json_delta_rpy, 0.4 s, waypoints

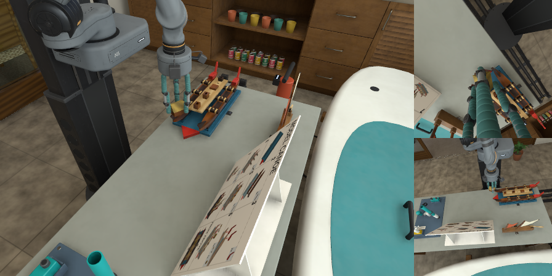R 365 -8 145, 0 -1 -100, -100 -3 0, 51. Base. Camera 769 -627 685, -31 66 -68, 90 44 2

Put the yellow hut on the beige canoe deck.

{"arm": {"position": {"x": 8.9, "y": 149.3, "z": -5.4}, "rotation": {"roll": 0.3, "pitch": 0.2, "yaw": 16.2}, "grip": 0.32}}
